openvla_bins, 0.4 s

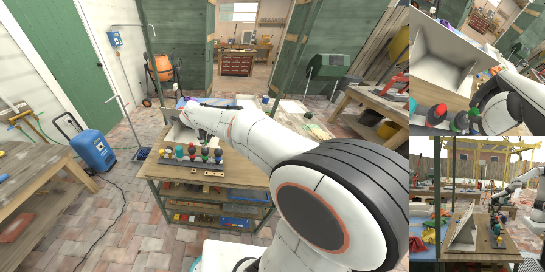R 2 29 760, 1 75 66, 42 -60 68, 13, tips 22 50 176, 34 84 178, 8 84 177, -14 61 80, -31 59 72. Base. Head 6 40. Camera 711, 0 -77 -64

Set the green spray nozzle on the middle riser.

128 134 132 130 128 128 0 128 128 128 128 128 128 128 128 128 128 128 128 128 128 128 128 128 128 128 128
